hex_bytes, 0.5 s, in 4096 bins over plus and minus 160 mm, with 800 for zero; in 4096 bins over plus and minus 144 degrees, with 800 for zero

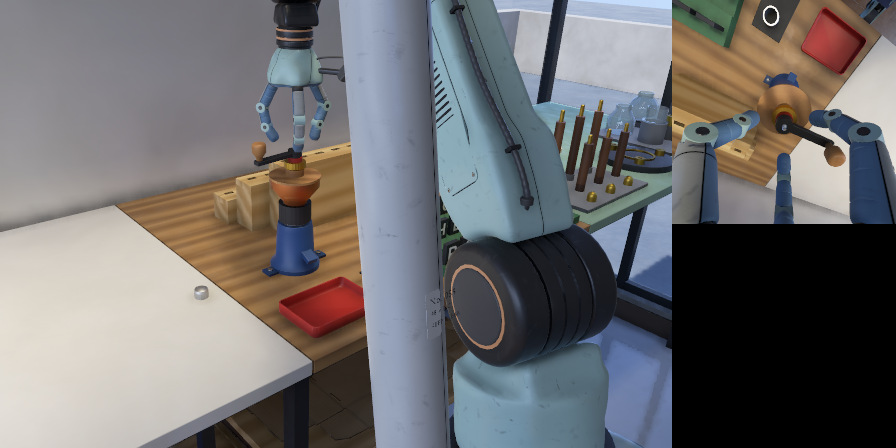R -61 304 1014, 1 100 0, -77 0 -64, 64, tips 0 -40 147, 35 20 146, -35 20 147. Base. Camera 552, 1 42 91, 100 -3 0

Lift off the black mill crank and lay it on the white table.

7F58088E58008007EDC758008F28017497928028CA78A804800800800
